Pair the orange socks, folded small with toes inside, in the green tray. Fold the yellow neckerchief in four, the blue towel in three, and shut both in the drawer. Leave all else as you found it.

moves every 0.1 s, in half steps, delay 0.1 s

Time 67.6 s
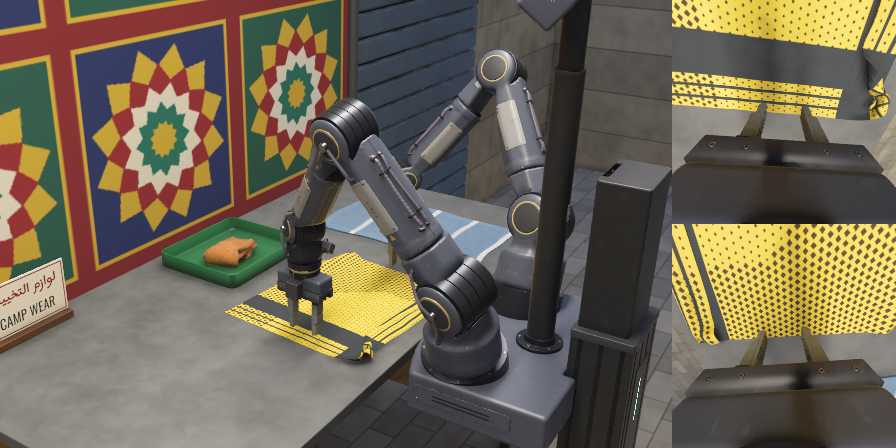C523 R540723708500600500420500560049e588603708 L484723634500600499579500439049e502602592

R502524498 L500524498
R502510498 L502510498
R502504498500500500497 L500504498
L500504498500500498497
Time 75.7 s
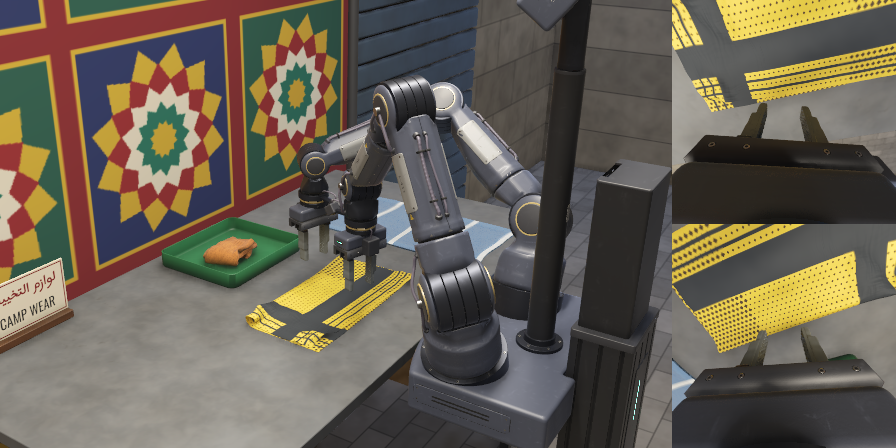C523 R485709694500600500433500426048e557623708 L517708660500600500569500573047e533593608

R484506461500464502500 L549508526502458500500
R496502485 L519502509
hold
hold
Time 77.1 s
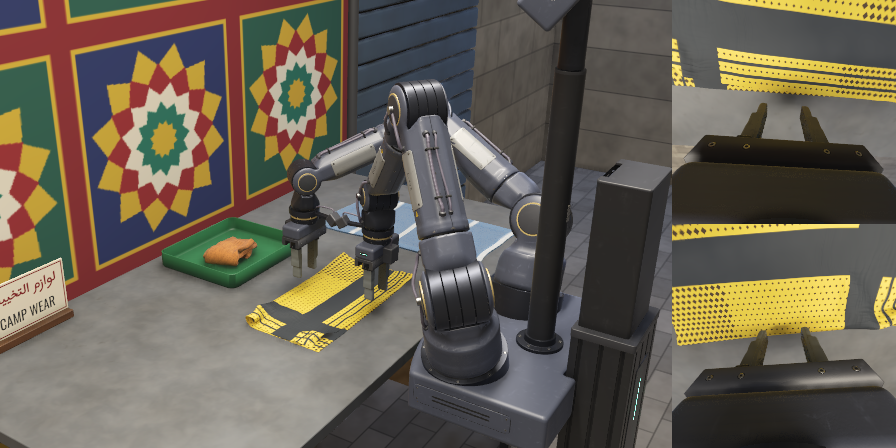C523 R480719691500600500446500416048e551630707 L521719664500600499556500583047e535598618

R489536502 L496538499
L500514498
R500498498
hold
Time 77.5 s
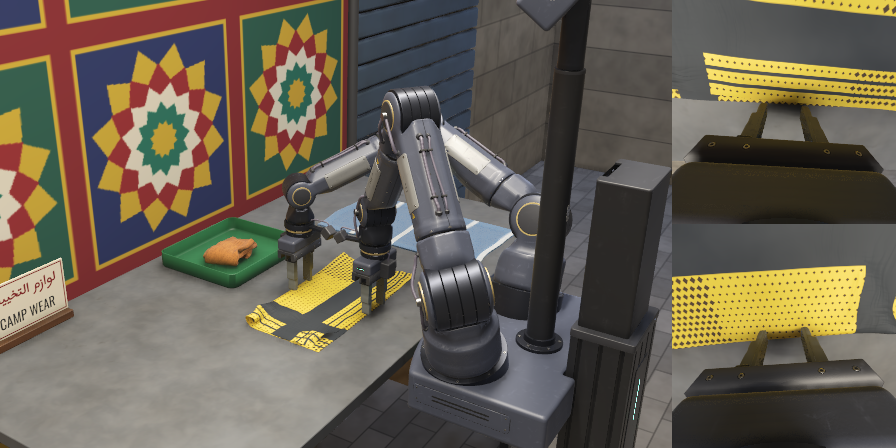C523 R479724691500600500446500416048e548633707 L521724664500600500557500582047e534601622

hold
L500502498
L502508498
hold
L500502498
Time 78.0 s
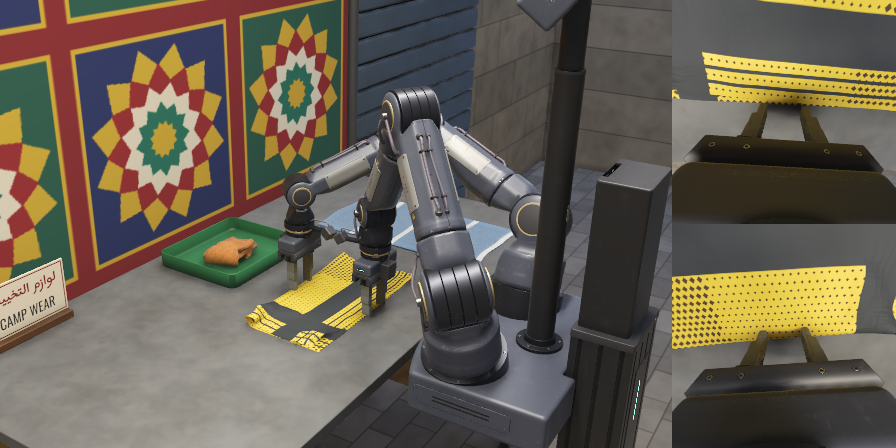C523 R479724691500600500446500416048e548633707 L521725664500600500557500582047e534601622

L500500498
hold
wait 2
R500506498 L500502498
R500512498 L502506498
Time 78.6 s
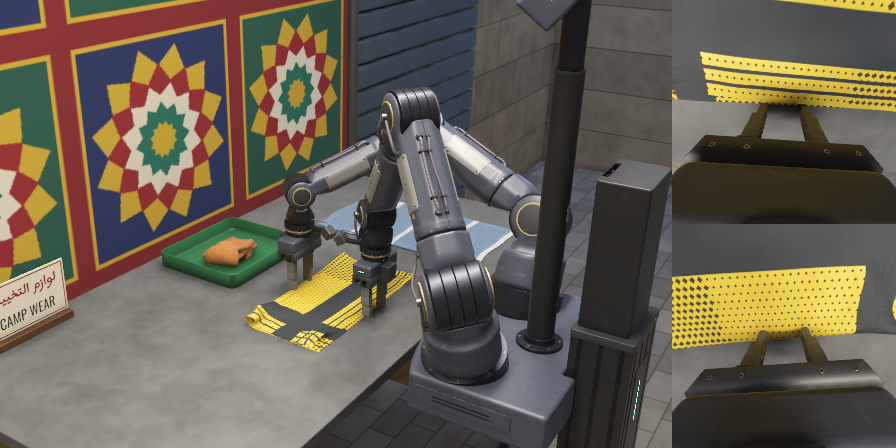C523 R479724691500600500446500416048e548633707 L521726664500600500557500582047e534602622

R502516500500502500500 L502508498
R502514500 L502508498
R502510498
hold
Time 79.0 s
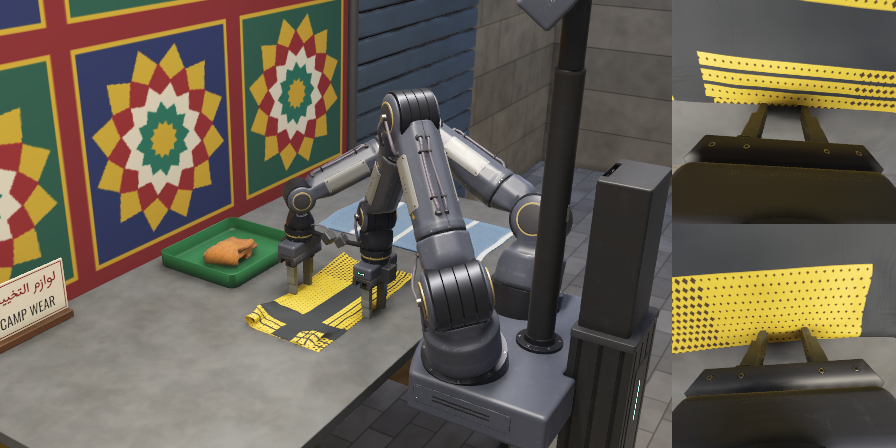C523 R479727691500600500446500416048e548635707 L521727664500600500557500582047e534602623

hold
R500504498500500500490 L500504498500500498490
R500504498500498500490 L500504498500500498490
R500504498502498500490 L500504498500500500490
hold
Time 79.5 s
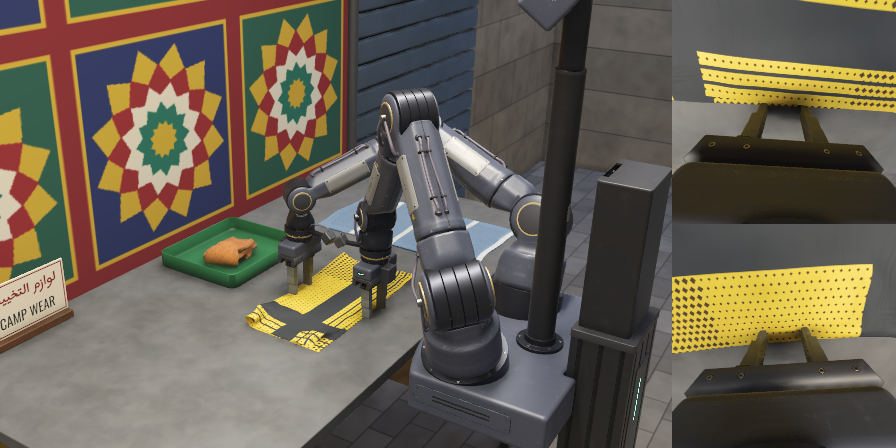C523 R479727691500600500446500416048e548635707 L521727664500600500557500582047e534602623

L502504498500498500490
R502504498500498500490 L502504498498498498490
R502504498500498500490 L500504498498498498490
R502504498500498500490 L500504498500498500490
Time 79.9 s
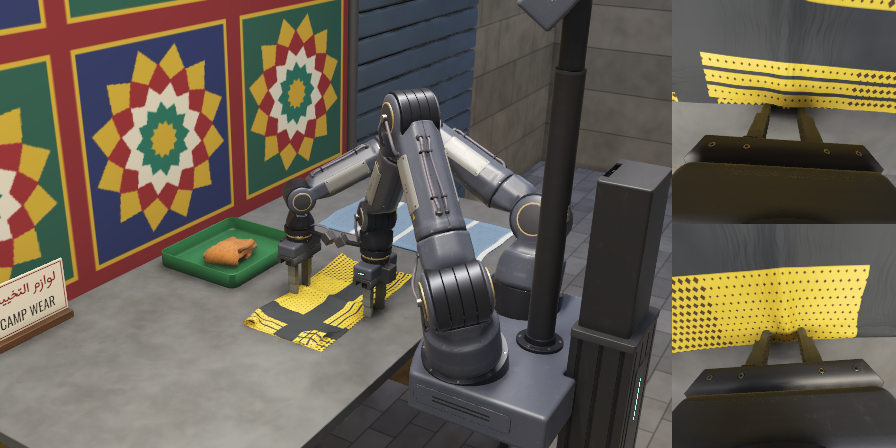C523 R479727691500600500447500415038e548635707 L521727664500600500556500583038e533602623

R502504498500498500490 L501504496500498500490
R502504498500498500490 L503504496500498500490
R502504498500500500490 L503504496500500500490
R502504498500500500490 L503504496500500500491
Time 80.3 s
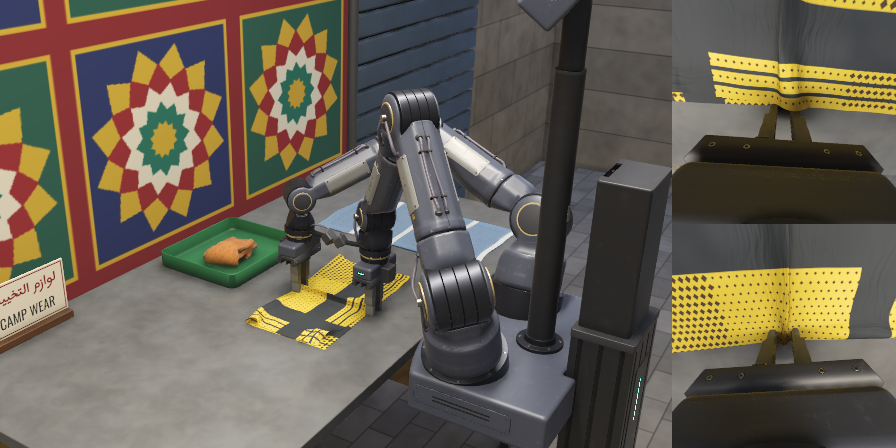C523 R479727691500600500448500415017e548635707 L521727664500600500555500583013e534602623

R502504498500500500491 L501504496500500498494
R502502498500500500495 L501502496
L501502496498500500495
R500502498 L503500496498500500500
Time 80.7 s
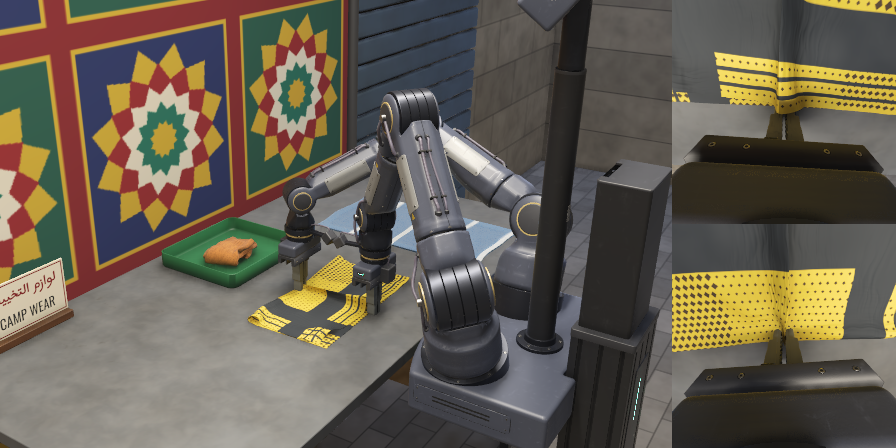C523 R479726691500600500448500415005e548635707 L521727664500600500555500583000e534602623

L502500498
hold
R502502498502500500490
hold
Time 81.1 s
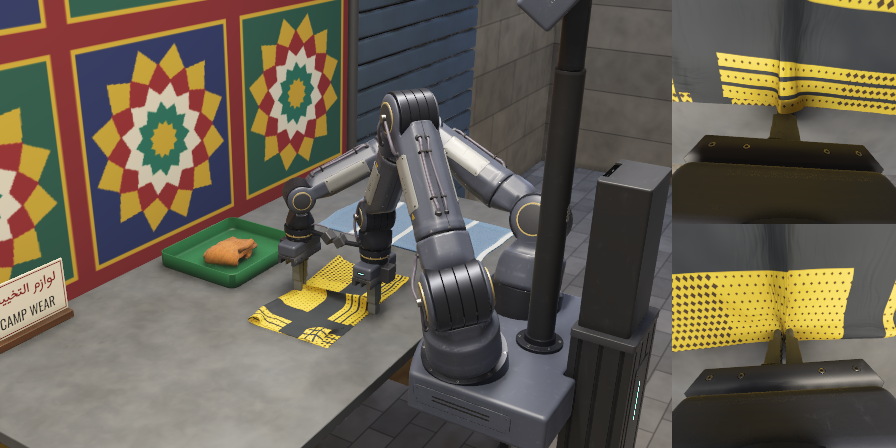C523 R479726691500600500448500415003e548635707 L521727664500600500555500583000e534602623

hold
hold
L502500498500500500510
L502492498500500500507
L504484499500500500520
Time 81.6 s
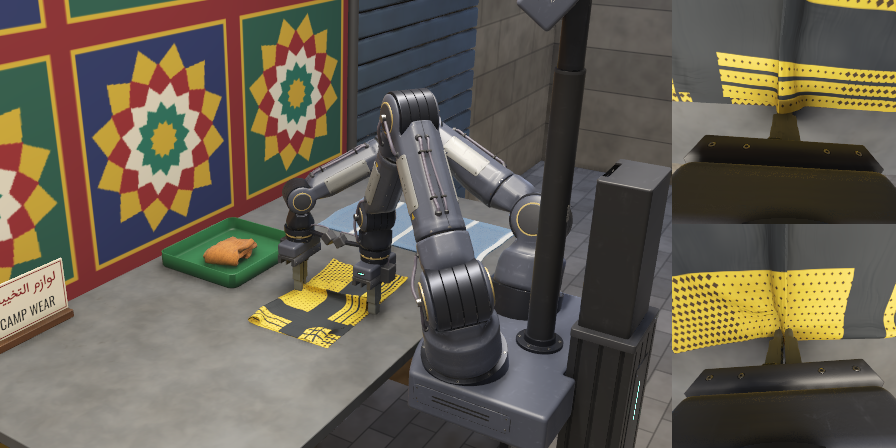C523 R479726691500600501448501415003e548634707 L521726664500600500555500583006e534602623

L502484498
L500492498500498500526
hold
L500498500500498500540
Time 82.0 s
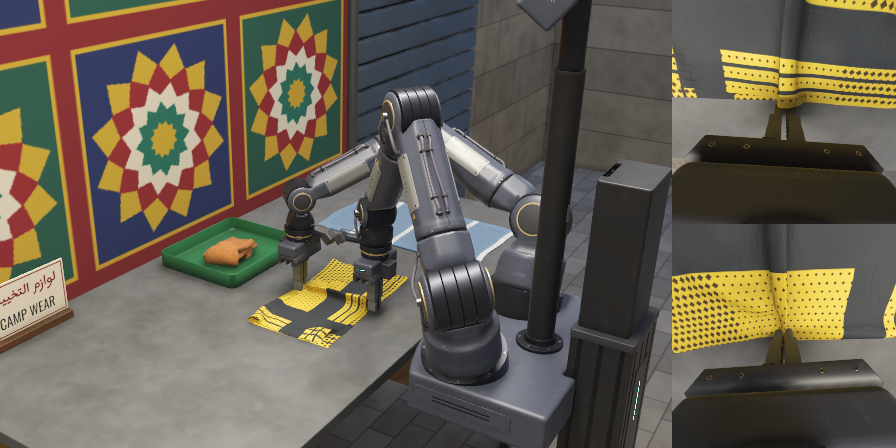C523 R479726691500600501448501415003e548634707 L521724664500600500554500584028e534601622

L500498500500500500531
hold
hold
L502498498502498500500
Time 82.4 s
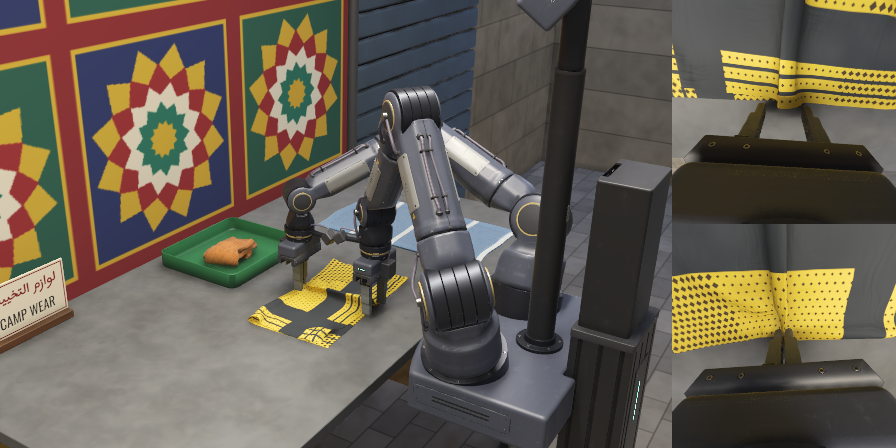C523 R479726691500600501448501415003e548634707 L521724664500600499555500584052e534601622

hold
L500498498500500500500
hold
hold
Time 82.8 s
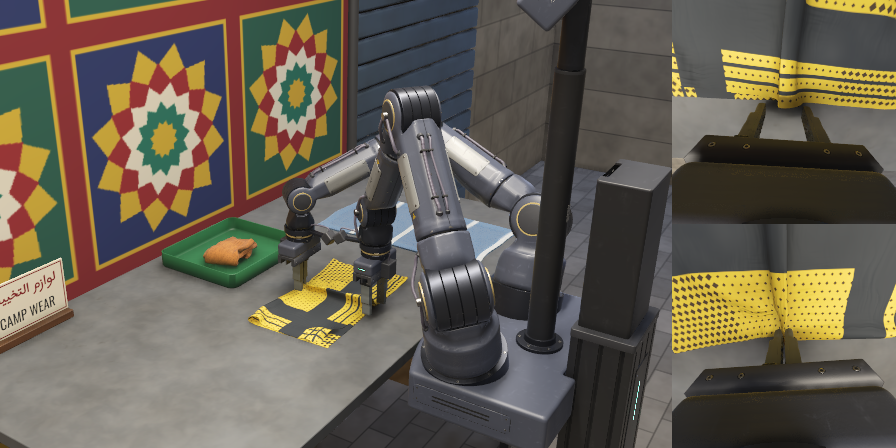C523 R479726691500600501448501415003e548634707 L521724664500600500554500584052e534601621

L486502512500500500496
L474504524
L476510521
L489516508
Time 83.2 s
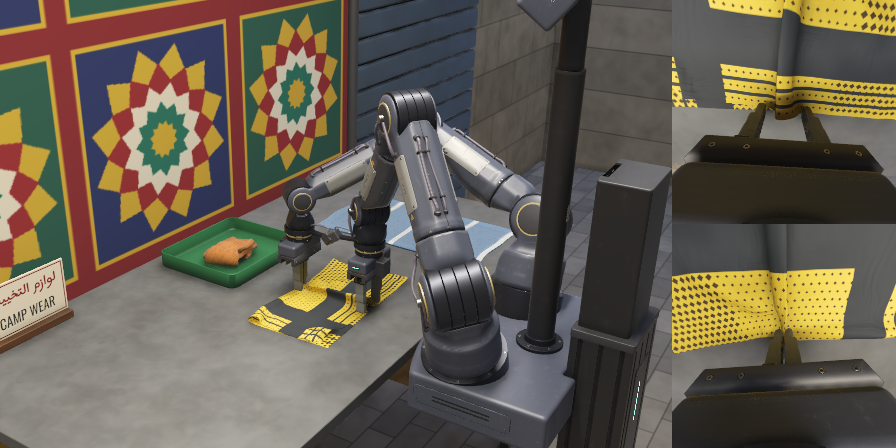C523 R479726691500600501448501415003e548634707 L517725667501600500554500584048e532603624

L496512501502500500489
L500504500500498500490
L500502498500498500490
L500502498500498500490
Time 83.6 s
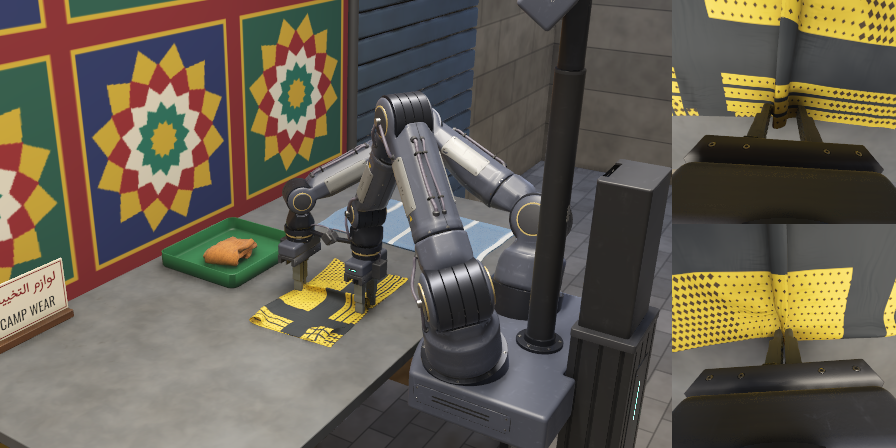C523 R479726691500600501448501415003e548634707 L516726668501600500553500585037e531604625

L501502496500498500490
hold
L503502496500500500490
L502502498500498500490
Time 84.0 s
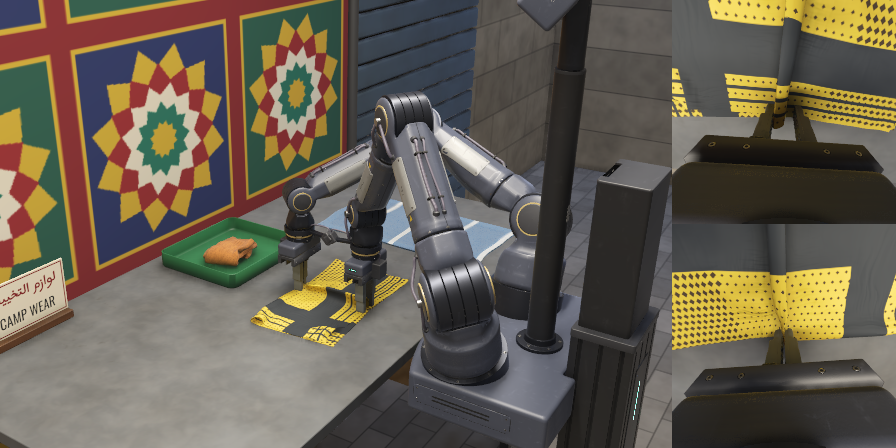C523 R479726691500600501448501415003e548634707 L516726668501600500553500585017e531604624

L500502498500498500491
L501502496500498500491
L501502496500500500491
hold
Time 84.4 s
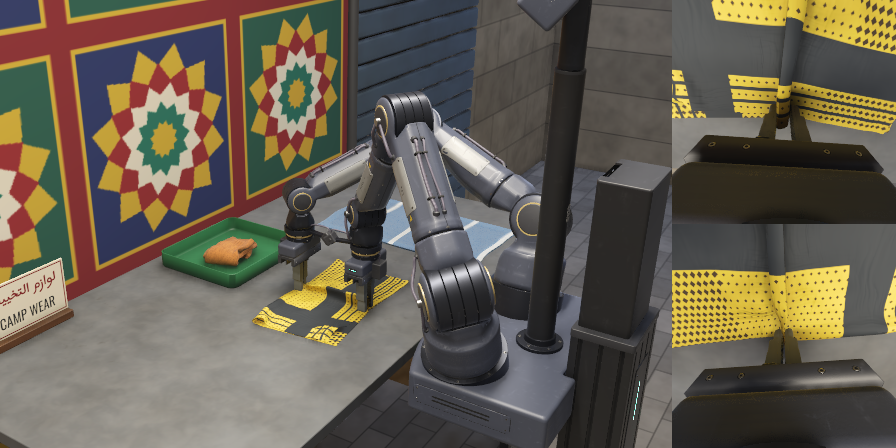C523 R479726691500600501448501415003e548634707 L516726668501600500552499585014e531604624

hold
hold
hold
R502452498e512484504 L501452496
R502402498 L500402498
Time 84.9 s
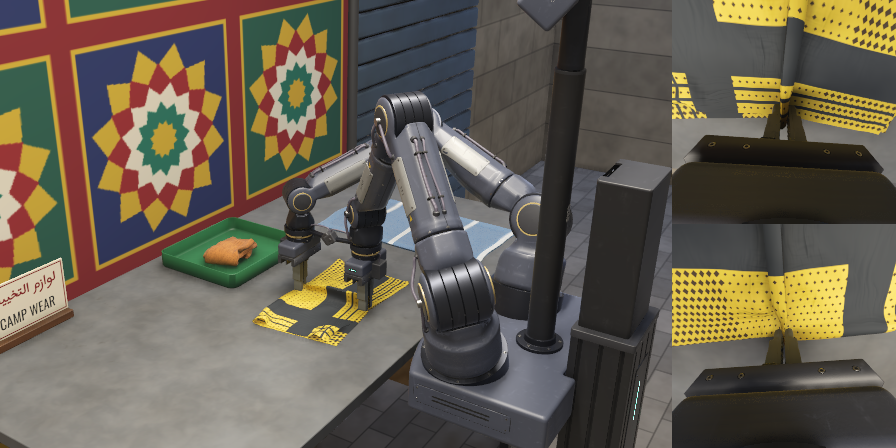C523 R479726691500600501448501415003e549633707 L516726668501600500552500585008e532602622

R503370496 L502372500500500502495
R503376496 L502378498
R502382500498504500500 L496382499500502500500
R501390504498508500500 L492390499500506500500
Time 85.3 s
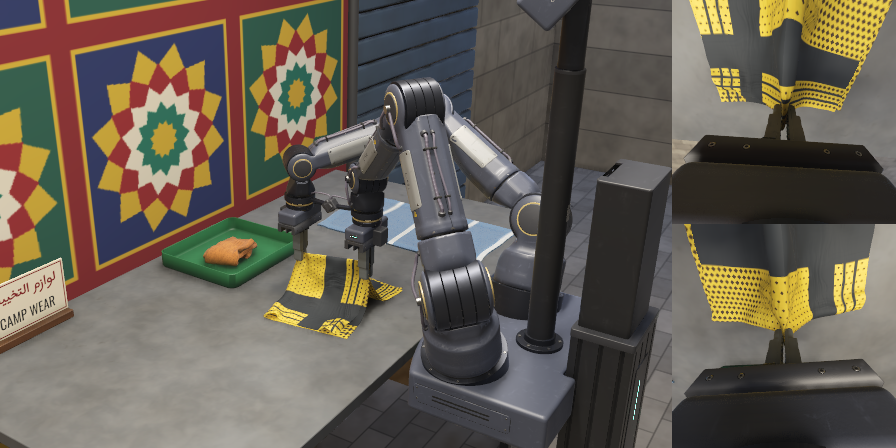C523 R479697691500600500447500415003e554622705 L516697668500600500553500585007e535592608

R502410512500516500500 L484410499500516500500
R504426523500528500500 L474428498500528500500
R504452537500540500500 L458454495500540500500
R505468545500550500500 L450470496500550500500
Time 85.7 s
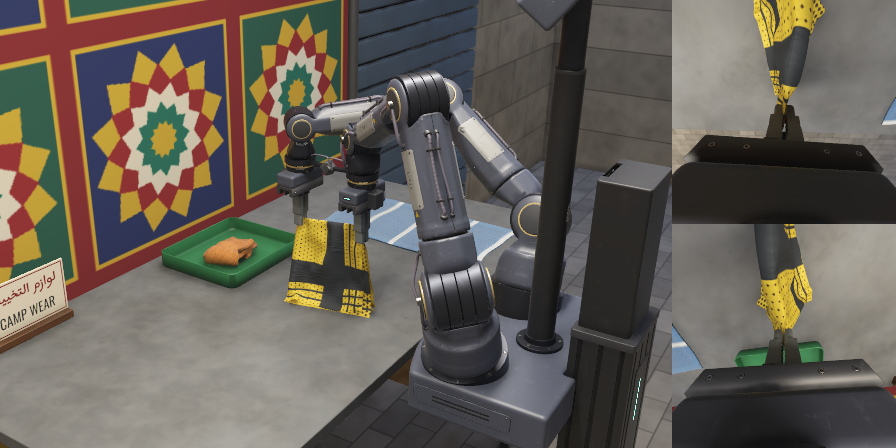C523 R479683695500600500435500424003e558617703 L511683668500600500564500577004e533590600

R507482548500556498500 L442480497500556500500
R509486546500558500500 L439484500500558500500
R511486544502560500500 L435486504500562502500e466516511
R514486539502560500500 L436488508500560502500e467518515
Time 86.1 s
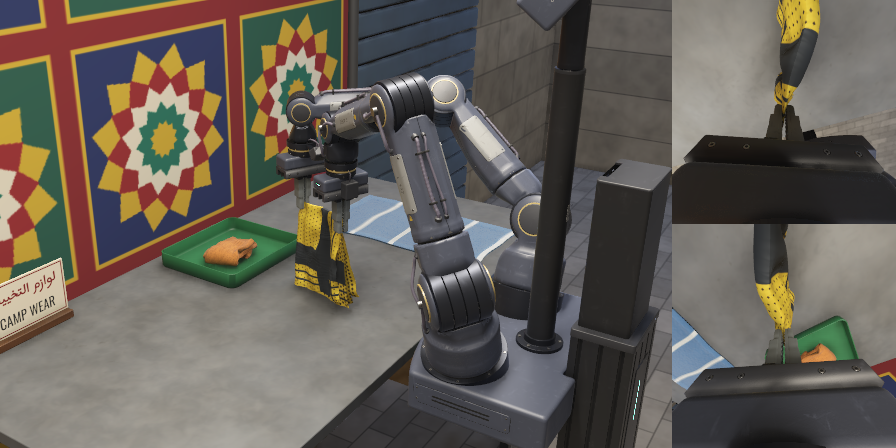C523 R481679705500600500410500456003e559615704 L499679668501600500589500545004e525592600

R515486535500560500500 L433488514500560500500e461524518
R515488531500560500500 L430488517500562500500
R516488525500560500500 L430488521502560500500
R517486521500560500500 L429486525502562500500
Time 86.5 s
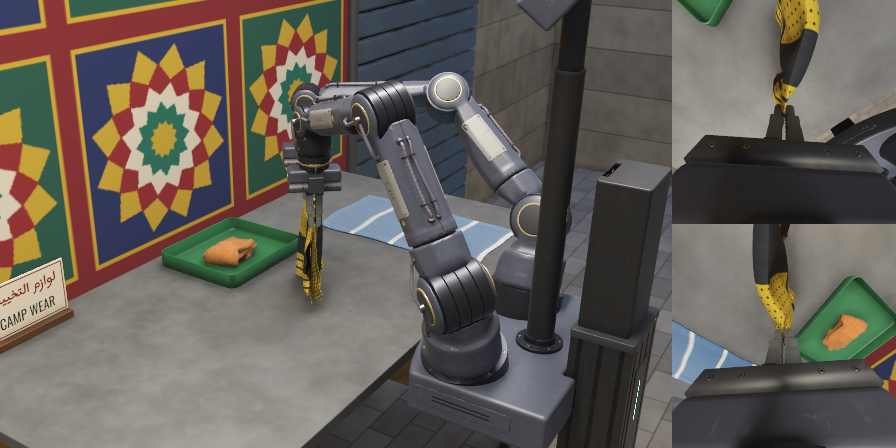C523 R483676712500600500400500499003e562614704 L484676671500600499600500502004e517597604

R516486515500560500500 L432486530500560500500
R516488513500558498500 L436490532500558502500
R521498505500550498500 L449500526502552502500
R527512496500542500500 L469514515502544500500
